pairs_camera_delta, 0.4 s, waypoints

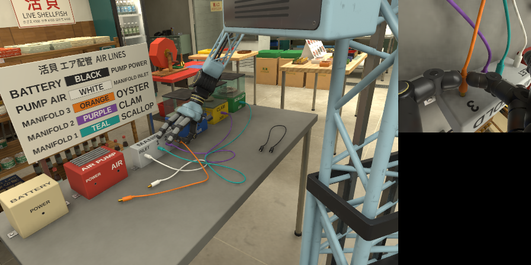R -81 40 1093, -38 92 -4, -53 -26 -81, 4, tips 0 -16 157, 30 95 177, 0 12 159, -30 95 176. Base. Camera 517, -8 -91 -41

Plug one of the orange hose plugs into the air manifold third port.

position x=-4 y=-6 z=+5 rotation rx=+2.5 ry=+1.1 rz=+3.6 grip=-4 thumb thumb_x=+0 thumb_y=+19 thumb_z=-13 middle middle_x=+0 middle_y=-30 middle_z=-22 ring ring_x=+0 ring_y=+0 ring_z=+0 | base forward=+0 left=+0 turn_left=+0.0
